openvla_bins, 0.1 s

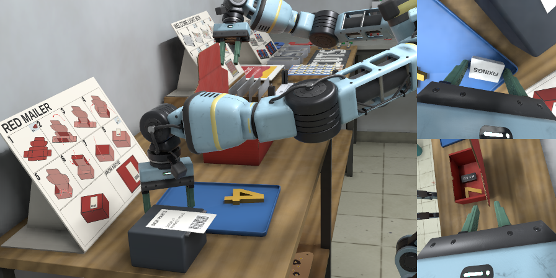R 64 -245 1729, -10 96 -27, -96 -2 29, 34. L -83 165 1192, 7 95 31, -98 12 -16, 79. Base. Camera 541, -6 -95 -31

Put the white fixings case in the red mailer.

128 128 128 128 128 128 79 128 128 128 128 128 128 114 128 128 128
